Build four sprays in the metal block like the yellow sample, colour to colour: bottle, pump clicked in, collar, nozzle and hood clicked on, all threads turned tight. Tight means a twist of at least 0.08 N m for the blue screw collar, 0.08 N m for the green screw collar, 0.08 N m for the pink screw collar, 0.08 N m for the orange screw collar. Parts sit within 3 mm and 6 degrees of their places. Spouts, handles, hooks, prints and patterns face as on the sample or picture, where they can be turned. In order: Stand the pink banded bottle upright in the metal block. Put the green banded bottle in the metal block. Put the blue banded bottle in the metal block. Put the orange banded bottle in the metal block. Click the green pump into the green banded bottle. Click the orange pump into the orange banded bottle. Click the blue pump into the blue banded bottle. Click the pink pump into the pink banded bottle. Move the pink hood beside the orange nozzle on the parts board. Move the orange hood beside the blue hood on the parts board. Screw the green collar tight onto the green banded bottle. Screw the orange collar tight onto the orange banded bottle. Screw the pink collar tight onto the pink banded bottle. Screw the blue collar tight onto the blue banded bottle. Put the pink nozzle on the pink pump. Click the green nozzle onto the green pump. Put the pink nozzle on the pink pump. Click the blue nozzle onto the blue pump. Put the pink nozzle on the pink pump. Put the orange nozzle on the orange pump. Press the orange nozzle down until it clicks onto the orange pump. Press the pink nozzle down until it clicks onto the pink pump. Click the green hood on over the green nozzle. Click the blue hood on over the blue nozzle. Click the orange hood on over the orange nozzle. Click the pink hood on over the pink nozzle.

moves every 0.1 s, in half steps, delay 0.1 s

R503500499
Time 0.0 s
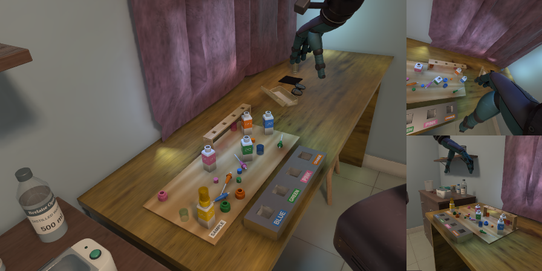C532 R559574441500600500469500595096t515488623i521606624m504606625r487607622l472604602e596491338

B500498504
B501494513
R503498499 B503488526
B505482540
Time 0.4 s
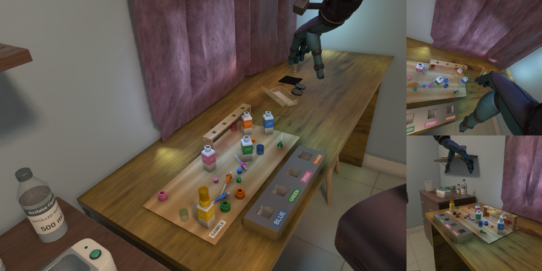C532 R557574441500600500466500594096t515488623i521606624m504606625r487607622l472604602e597491338

B507476552
B508471561
B509468568
B510467573
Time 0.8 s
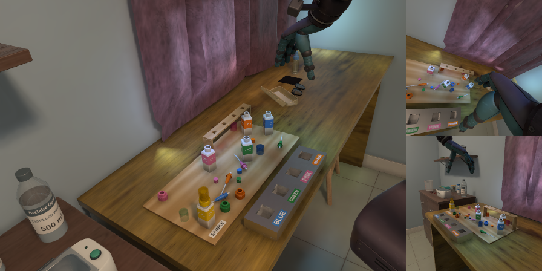C532 R549574439500600500452500588096t515488623i521606624m504606625r487607622l472604602e604491343

B510466576
B510465576
B510466574
B510468570
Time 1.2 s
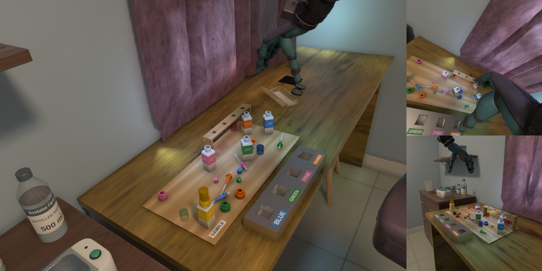C532 R538574434500600500433500575096t515488623i521606624m504606625r487607622l472604602e613491353

B508472563
R500500500 B507476554
B505481542
B503486530
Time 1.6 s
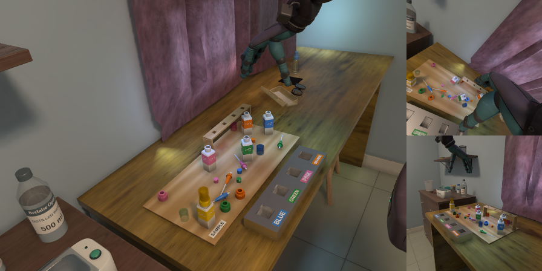C532 R530574429500600500421500562096t515488623i521606624m504606625r487607622l472604602e618491363

B502492517
hold
hold
hold
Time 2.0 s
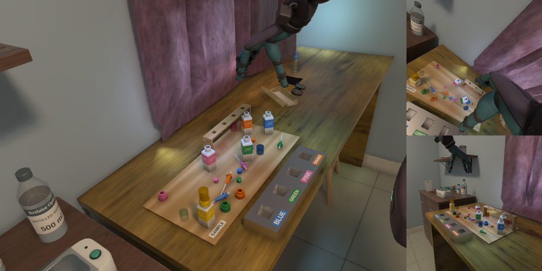C532 R528574428500600500419500558096t515488623i521606624m504606625r487607622l472604602e619491366

hold
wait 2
R502500501
Re497490503
Re494482504
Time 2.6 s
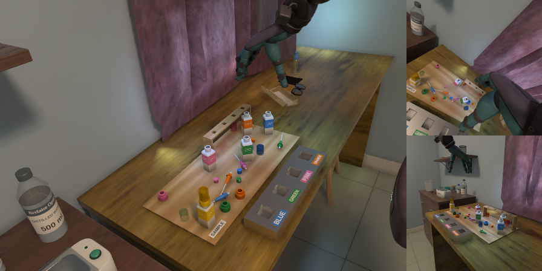C532 R528574428500600500419500558096t515488623i521606624m504606625r487607622l472604602e619491366

Re489470506
R502502501e486464509
Re483458510
Re480454513
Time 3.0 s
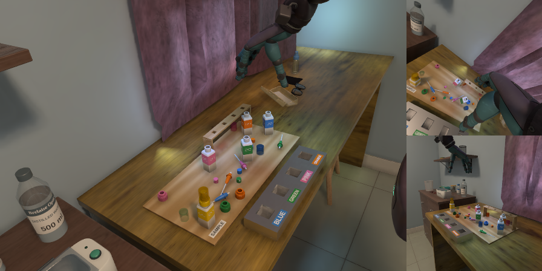C532 R528574428500600500419500558096t515488623i521606624m504606625r487607622l472604602e618487367

Re479450515
Re476448516
Re474448518
R503500499e474450518
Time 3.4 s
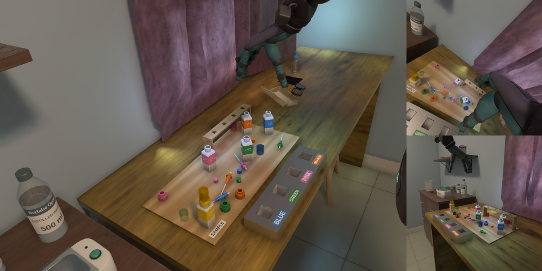C532 R528574428500600500419500558096t515488623i521606624m504606625r487607622l472604602e614479370

Re474454516
Re477460515
R502498501e480466513
Re483472510
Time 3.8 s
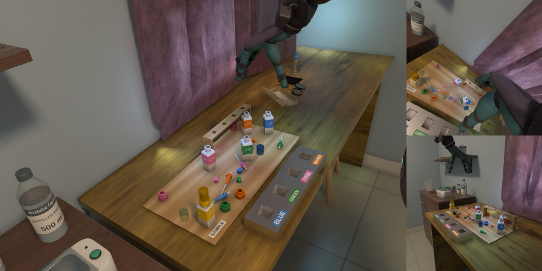C532 R528574428500600500419500558096t515488623i521606624m504606625r487607622l472604602e610470373

hold
hold
hold
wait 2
Rr500497501
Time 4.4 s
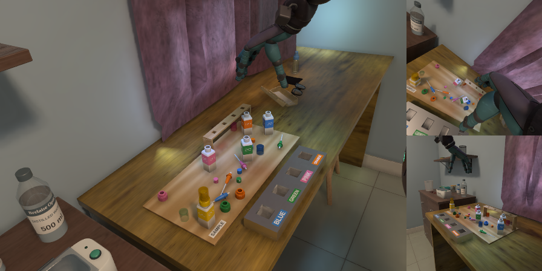C532 R528574428500600500419500558096t515488623i521606624m504606625r487607622l472604602e608467374

Ri501500500m501500500r500476499l501488505
Ri502500500m502500500r501442481l505457504
Rr502439455l507437481
Ri502500500r503460449l506449455
Rl502476457
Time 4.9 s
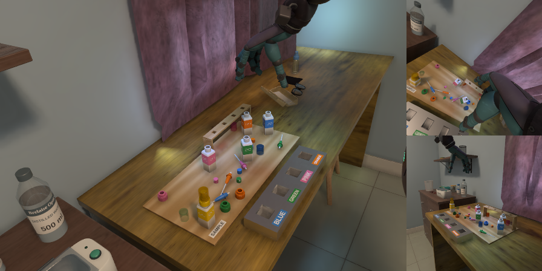C532 R527574428500600500419500558096t515488623i523605624m506606625r488552605l476563606e608467374

Rr501499487
Rl501500494
R500500500t500508501i500489501m500492500r500500496l501500496
R491508505500502500500t500512501i500485501m500488500
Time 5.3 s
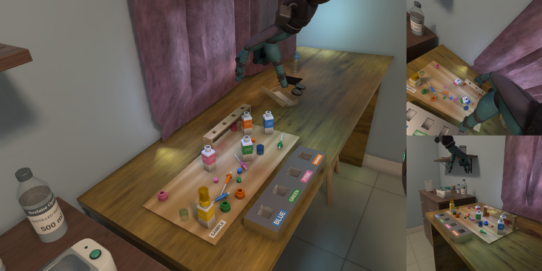C532 R527574428500600500419500558096t515488623i524605624m506606625r490540570l478539563e608467374

R475524514500504500500t500513501i500486500m500488500
R442558533500510500500t500512500i500489500m500488500
R407590551500516500500t500513500i500488500m500488500
R375620567500520500500t500513500i500489500m500488500
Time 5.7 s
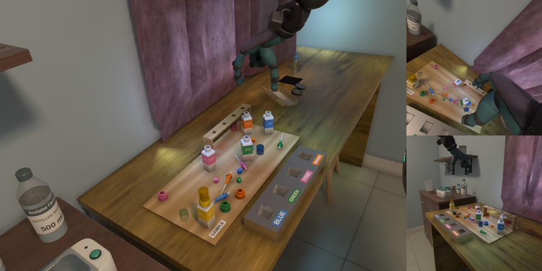C532 R524578430500600500420500560074t515502624i524589625m506593625r490540566l479539560e601468377

R362636572500522500500t500511500i500495500m501489500
R366644572502522501500t500504500i500497500m501495500
R386644560502518501500t500503500i500498500m500496500
R421642542503512503500t500506499i500495499m500497499l500500499
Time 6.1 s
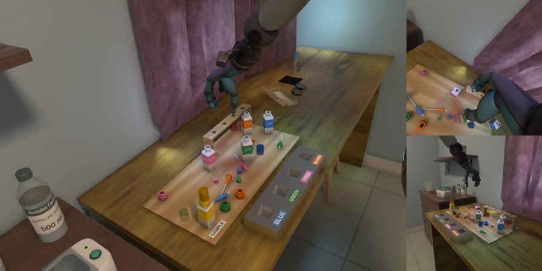C532 R501600442501600499428502569050t515515624i524579625m507579625r490540566l479539560e568482386

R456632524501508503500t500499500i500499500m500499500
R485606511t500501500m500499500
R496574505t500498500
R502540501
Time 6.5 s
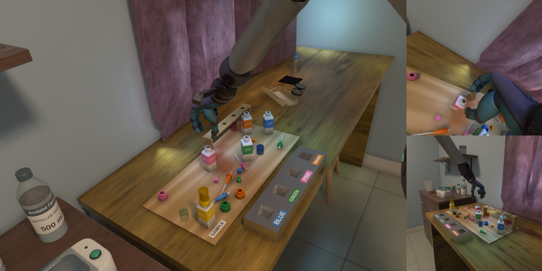C532 R491622447501600499432501573046t515516624i524577625m506578625r490540566l479539559e549501390

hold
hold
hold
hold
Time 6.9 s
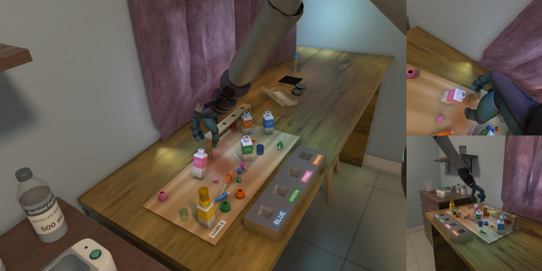C532 R490628447500600500432500574046t515516624i524577625m506577625r490540566l479539559e546504391

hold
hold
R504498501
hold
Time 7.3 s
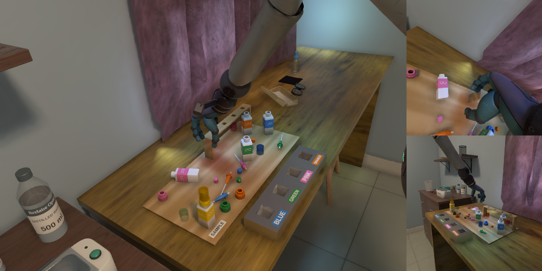C532 R491628447500600500432500574046t515516624i524577625m506577625r490540566l479539559e546504391

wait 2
B502501500
B511503500
R502498501 B526506500
B540509500
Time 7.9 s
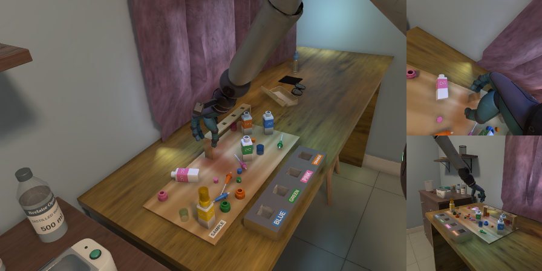C532 R490627448500600500432500574046t515516624i524577625m506577625r490540566l479539559e545504392

B547511500
B546510500
B537508500
B522505500
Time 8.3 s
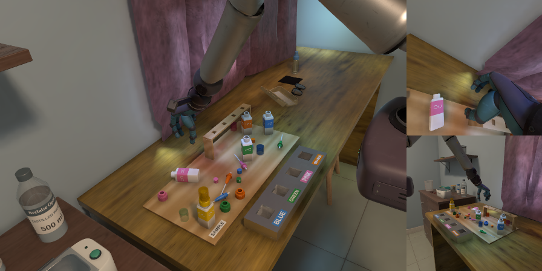C532 R471628456501600500432501574046t515516624i524577625m506577625r490540566l479539559e528504399

hold
hold
hold
hold
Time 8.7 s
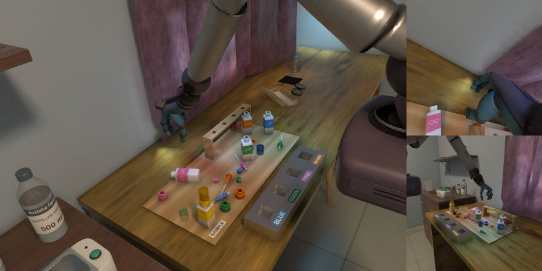C532 R467627457500600500432500574046t515516624i524577625m506577625r490540566l479539559e523504401

hold
hold
hold
hold
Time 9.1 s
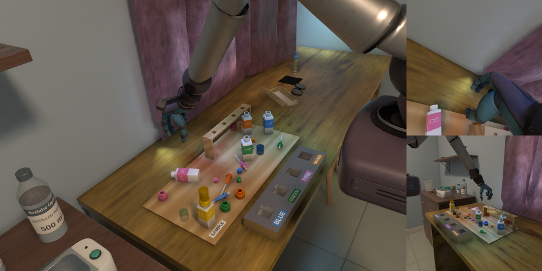C532 R467628457500600500432501574046t515516624i524577625m506577625r490540566l479539559e523504401

R504502495501506496500
R502506490505514493500
R500514478510526485500
R497516469515538478500
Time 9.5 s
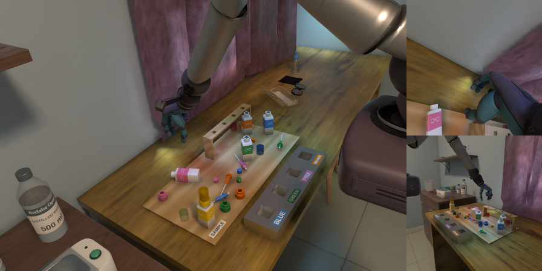C532 R467628457502600500435501576046t515516624i524577625m506577625r490540566l479539559e521505397

R497518460520548471500e439616312
R493522452521562463500
R491526447522574455500
R492532443518580449500
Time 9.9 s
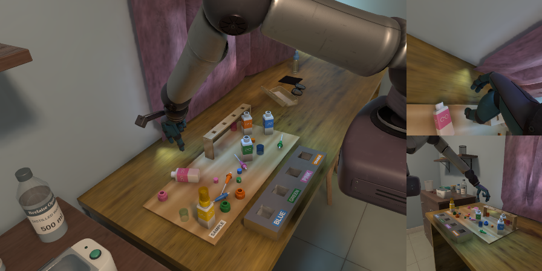C532 R467632451519598506457503590046t515516624i524577625m506577625r490540566l479539559e510522369

R492534443512578447500
R498530452508568454500
R501524464502554462500
R505514476500536474500
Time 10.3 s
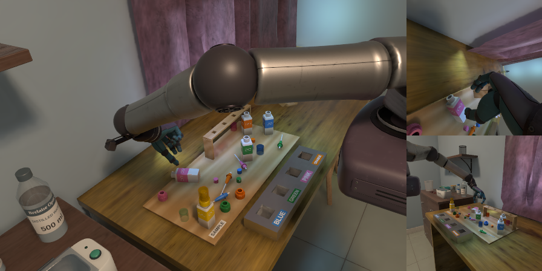C532 R466637442548588499501501600046t515516624i524577625m506577625r490540566l479539559e505548365

hold
hold
hold
hold
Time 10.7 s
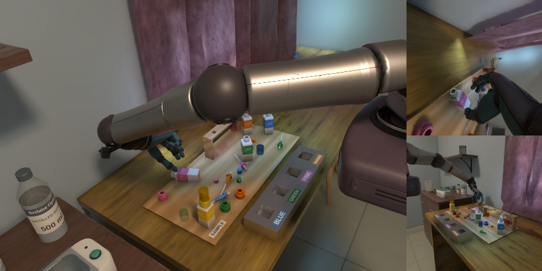C532 R467639438557582491516500599046t515516624i524577625m506577625r490540566l479539559e504556373

hold
hold
hold
R504498500
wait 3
R502502501
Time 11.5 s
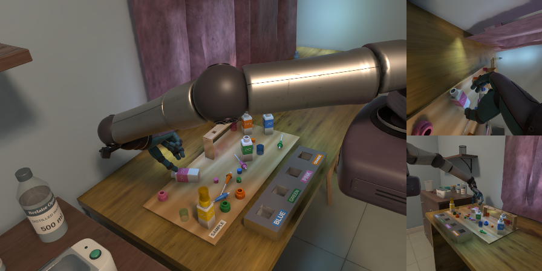C532 R467639438557582491516500599046t515516624i524577625m506577625r490540566l479539559e504556373

R502508501
R502520501
R504532501
R504544501
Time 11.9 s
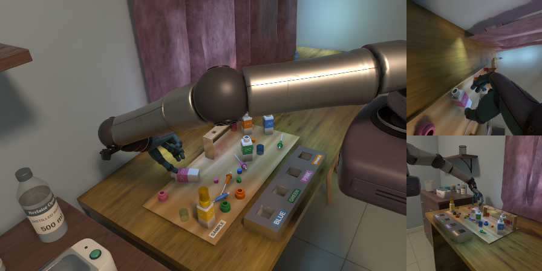C532 R467641438557582491516500599046t515516624i524577625m506577625r490540566l479539559e504557374

R504550501t500505500i500495500m500495500
R502544501
R503534499i500495500m500495500
R503518499t500504500i500495500m500495500
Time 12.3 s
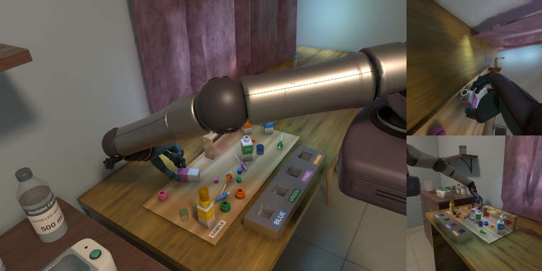C532 R467649438557582491516500599038t515520624i524573625m506573625r490540566l479539559e504563377

Ri500495500m500495500
R502500501t500503500i500495500m500495500
Rt500503500i500495500m500495500
Rt500499500i500495500m500495500
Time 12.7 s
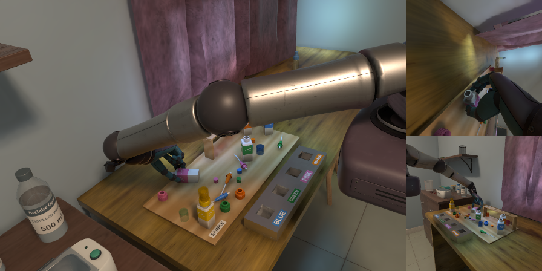C532 R467651438557582491516500599031t515522624i524568626m506568625r490540566l479539559e504565377

Rt500502500i500499500m500499500
Rt500508499i499497499m500498499r500501498l500501499
Rt501515497i499496498m500496498r500500497l501500497
Rt501516496i499494498m500494497
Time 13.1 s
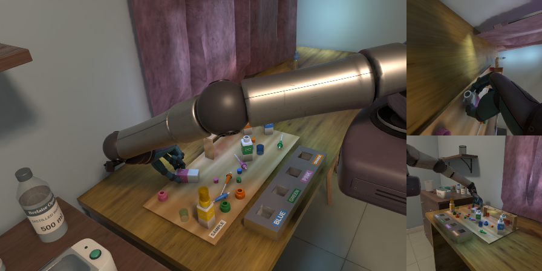C532 R467651438557582491516500599029t515523624i524566626m506567626r490540565l479539559e504565377

Ri499492498m500492497r500500497l501500497
R506496500501498503500t501514497r500500497
R513490499500492506500r500500497l500500498
R525480497501480513500r500500497l500500498
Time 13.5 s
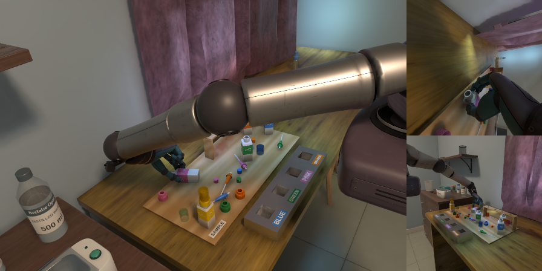C532 R467651438556582491516500599027t515524624i524566625m507566625r490540562l479539555e504565377

R539472494499468519500
R549464491499460523500r500501497l500501498
R555460492500456526500
R563454493497450529500
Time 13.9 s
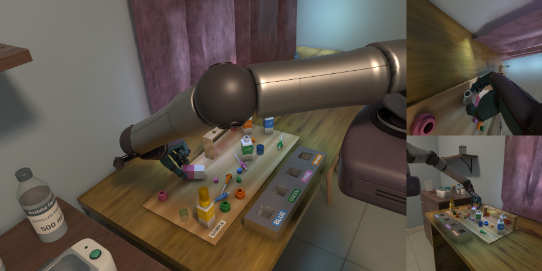C532 R472646438547588500498501600027t515524624i523566625m507566625r491540558l479540553e505552362

R574448493496442533500m499493498r499501499l500501499
R585444493490436537500
R593440494485430539500
R600438497480424539500r500501499l500501499
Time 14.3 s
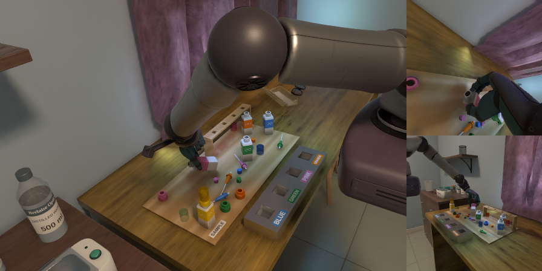C532 R483638437527596509464501593027t515524624i523566625m506566625r490541557l478541552e512530350

R598440498476424538500e565322685
R590446495473424536500e572360703
R582454489468428532500r500501499e582400705
R579462490464430526500e589430699
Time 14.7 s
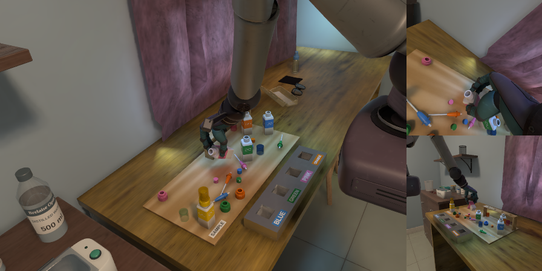C532 R498629436503600503427500568027t515524624i523566625m506566625r490542556l478542551e522500376

R578466494461432521500e591456682
R578472499460430519500e576484651
R582476500458428514500e543512614
R586482500456426508500e518536595
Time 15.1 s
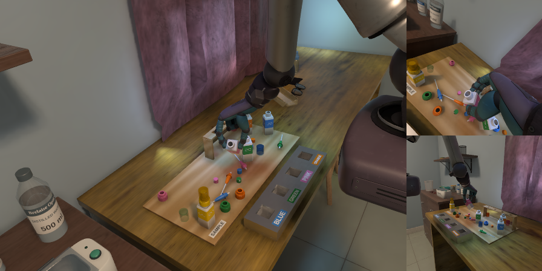C532 R510623434493598481405499532027t515524624i523566625m506566625r490543556l478542551e536491405

R592496500450420502500e497560595
R599512500446414496500
R604528503443410486500
R605538501443406480500
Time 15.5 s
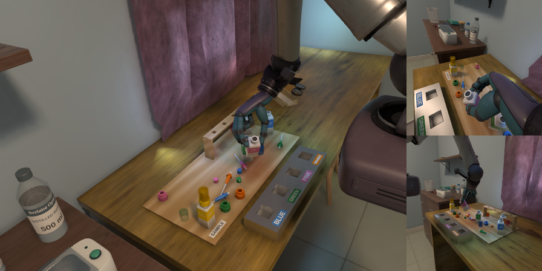C532 R525622432506589454401499485027t515524624i523566625m506566625r490543556l478542551e538499421

R602544497448406473500
R597548495452406468500
R582542494463418468500
R564534495473436470500
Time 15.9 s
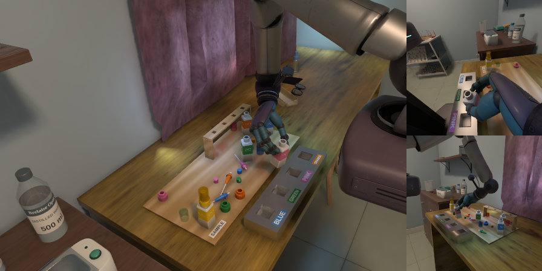C532 R543628430547569444424499435027t515524624i523566625m506566625r490543556l478542551e531519432

R542522497485458479500
R524512499
hold
hold
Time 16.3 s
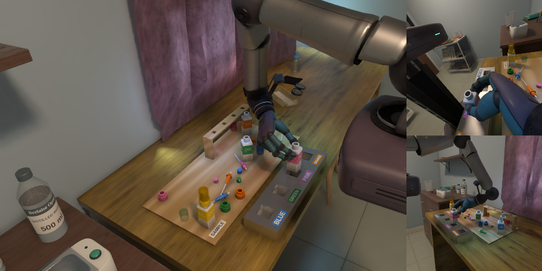C532 R551631430566557452441500419027t515524624i523566625m506566625r490543556l478542551e525531432

hold
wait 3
R501502498
hold
hold
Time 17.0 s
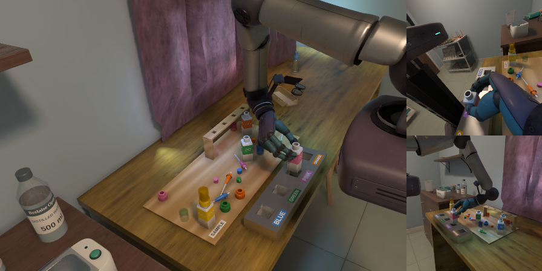C532 R551631430566557452441500419027t515524624i523566625m506566625r490543556l478542551e525531431

hold
R501500498
hold
R499506497500498500500
R500514496
R499524497
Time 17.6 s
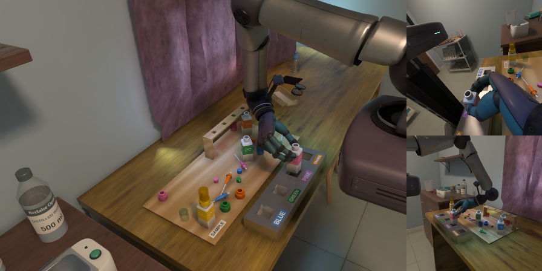C532 R550632430567557452442500419027t515524624i523566625m506566625r490543556l478542551e525531431

R501532498
R503536499
R503534499
R503524499
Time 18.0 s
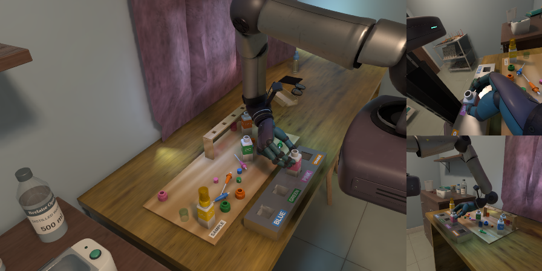C532 R550637430567557453442500418027t515524624i523566625m506566625r490543556l478542551e524536432

R503514499t501511498i500495499m500495498
R502506501t500504499i500498499m500498499
Rt500499500i500501500m500501500
Rt500497500i500503500m500503500
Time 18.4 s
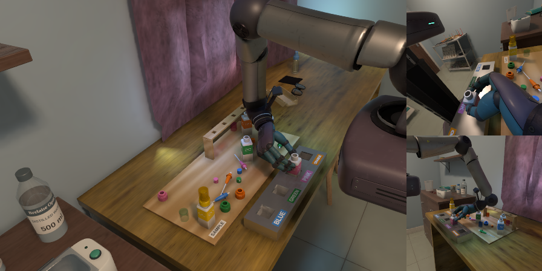C532 R550640430567557453442500419028t515523624i524566625m506566625r490543556l478542551e524539433

Rt500495500i500505500m500505500
Rt500493500i500509500m500509500r500500503l500498504
Rt500497500i500507500m500507500r500499504l500499503
Ri500504500m500504500r500498507l501498506
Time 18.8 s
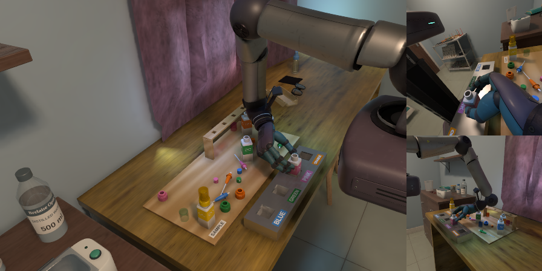C532 R550640430567557453442500419041t515517624i524573625m506573625r490542557l478541553e524539433

Rt500502500r500499504
R501494498r500500504l500500503
R501484498r500500502l500500502
R499464502501496503500r500500502l500500502
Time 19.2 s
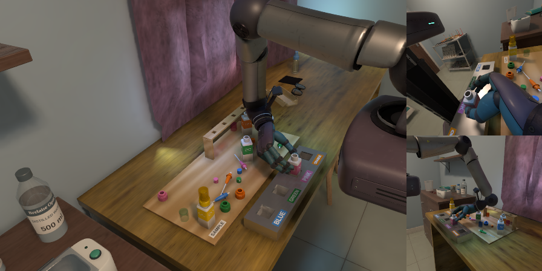C532 R550640430567557453442500419042t515518624i524575625m506575625r490541563l478540557e524539433

R493438508506492507500r500500502
R479432520512482518500r500500502
R461444534519470533500r500499501
R447464548524456548500r500499501e510420465
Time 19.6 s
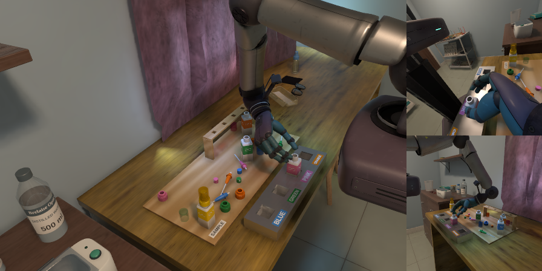C532 R548631432566563460447501415042t515518624i524575625m506575625r490541565l478539559e523530429

R436480559526448560500
R434488564523444567500t500498500i500502500m500502500
R435492567518442569500
R437494567513444572500
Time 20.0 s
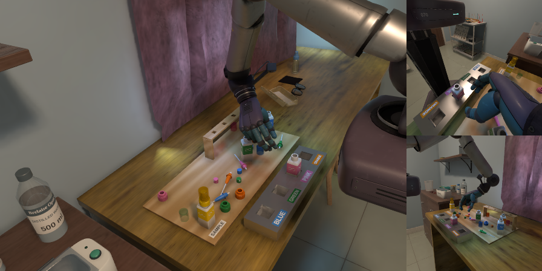C532 R537628443547587488475500403043t515518624i524576625m506576625r490540566l478539559e526517424

R439496568506444571500
R445496562501452563500
R459498550498462549500e515502521
R472498532498474532500e503508510
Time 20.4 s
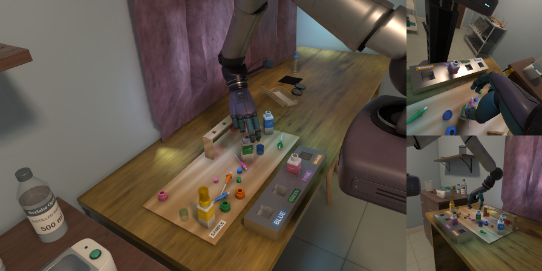C532 R525628455511599501506500400046t515517624i524577625m506577625r490540566l478539559e531511426

R488500515500486517500e495508502
hold
hold
hold
